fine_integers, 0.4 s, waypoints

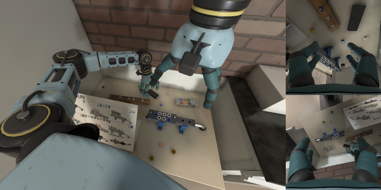R 305 42 1315, 0 0 -100, 0 100 0, 112, tips 19 -66 131, 19 66 131, -19 66 131, -19 -66 131. L 492 202 1002, -7 -27 -96, 97 -23 0, 70, tips 19 42 131, 19 -44 131, -19 -44 131, -19 44 131. Base. Camera 118 39 1497, 52 30 -80, 50 -86 0
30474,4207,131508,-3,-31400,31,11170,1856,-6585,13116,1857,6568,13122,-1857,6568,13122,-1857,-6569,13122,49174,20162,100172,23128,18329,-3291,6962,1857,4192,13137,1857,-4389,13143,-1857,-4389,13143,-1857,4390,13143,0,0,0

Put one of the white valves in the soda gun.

30483,4194,131507,-3,-31405,23,11170,1856,-6583,13116,1857,6567,13122,-1857,6567,13122,-1857,-6567,13122,49122,20185,93999,23107,18317,-3200,3558,1857,2307,13142,1857,-2569,13149,-1857,-2568,13149,-1857,2571,13148,2,2,1
